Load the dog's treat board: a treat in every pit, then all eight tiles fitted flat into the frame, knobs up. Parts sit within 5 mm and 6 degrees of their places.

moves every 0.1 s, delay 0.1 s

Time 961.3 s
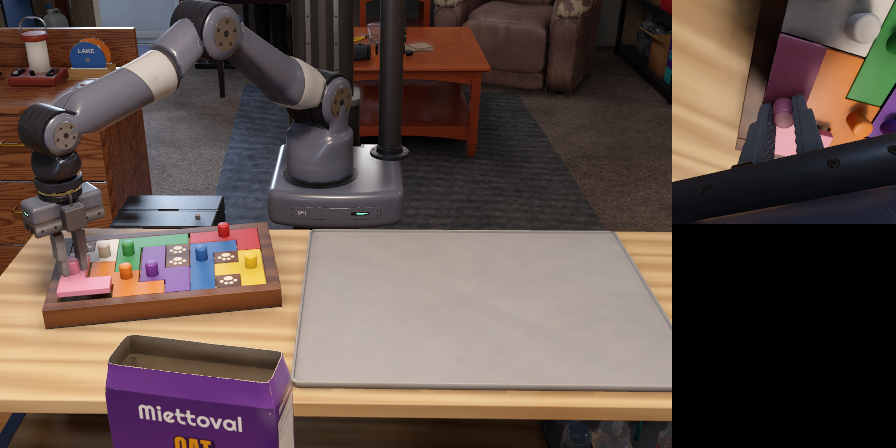C526 R394665530499600499574501567019e444583596

hold
R500500501
R500502500
R500503500
R501504500
R501504501
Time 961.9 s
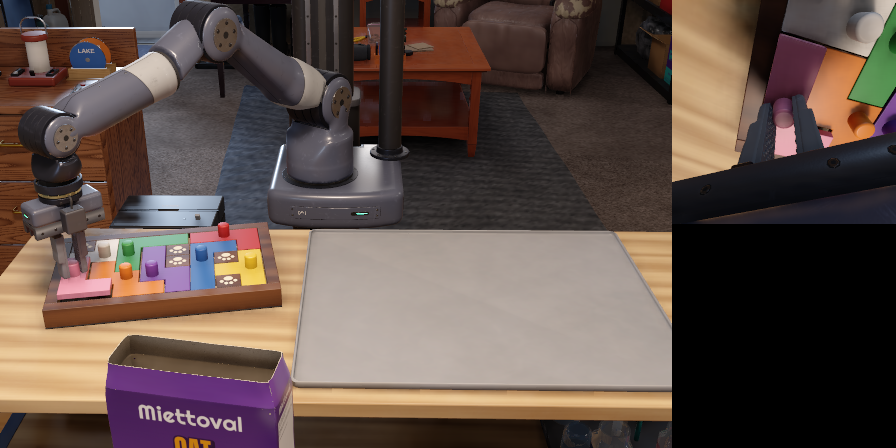C526 R394666530499600499574501567019e444584596

R501505501
R500505501
R501504501
hold
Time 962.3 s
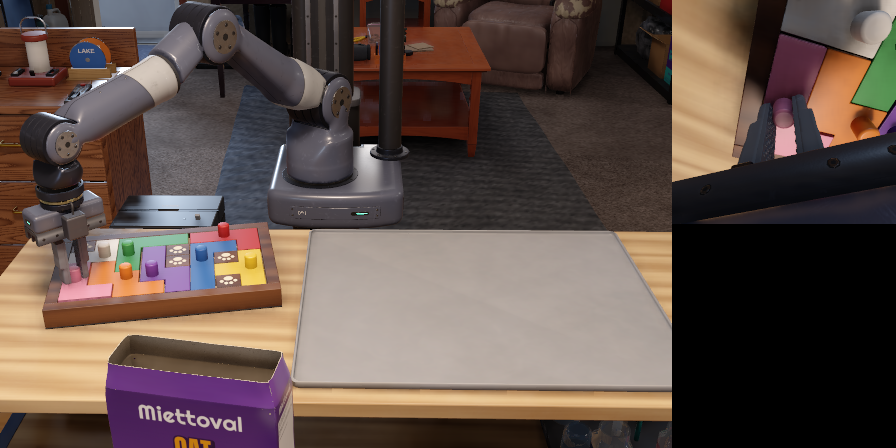C526 R394669530499600499574501567019e444585596

hold
R500500501
hold
R500500501499501500510
R500500501499500500508
hold
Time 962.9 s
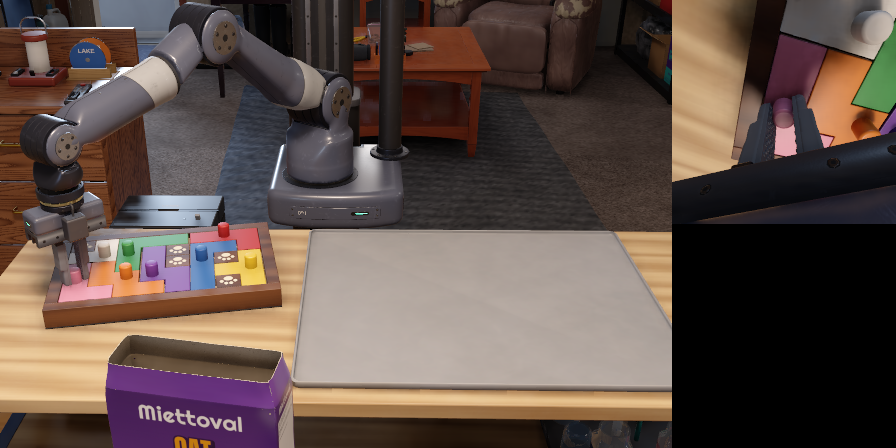C526 R394669530500600499575501567025e443585596

hold
R500496500
R501490501
R501479502500500500533
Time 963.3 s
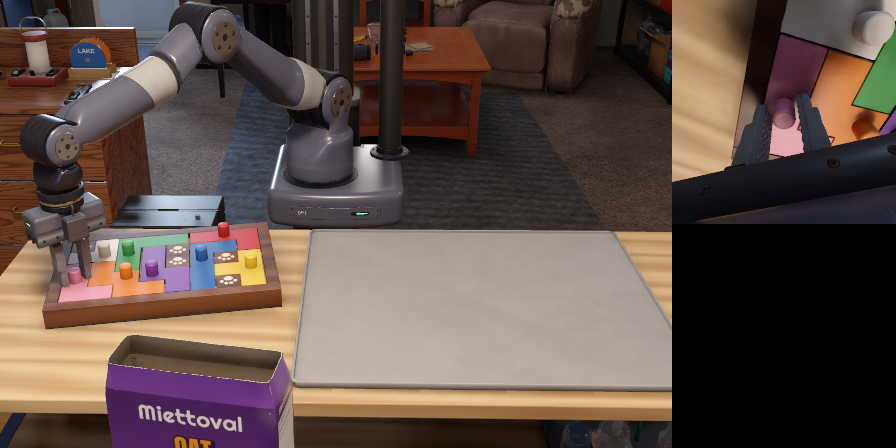C526 R394668530500600499574501567027e444584596

R503464504
R506454510
R514453521
R520460531
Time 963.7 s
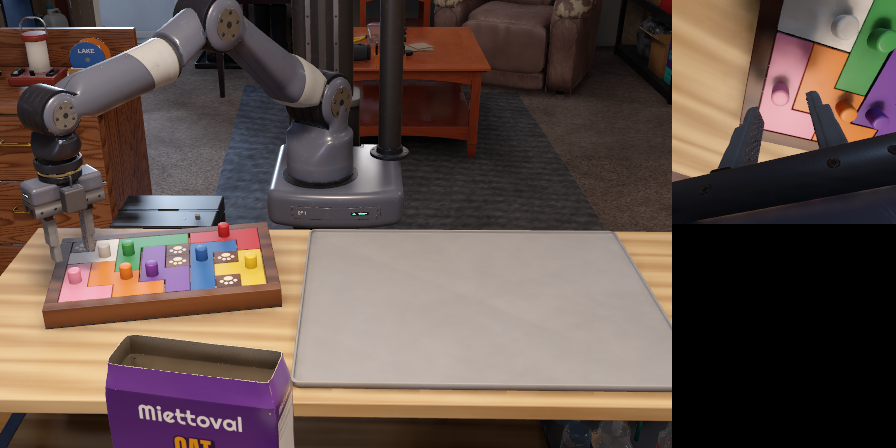C526 R396652532500600499574501567052e448575602

R522468532
R518479527
R512487519
R507492511
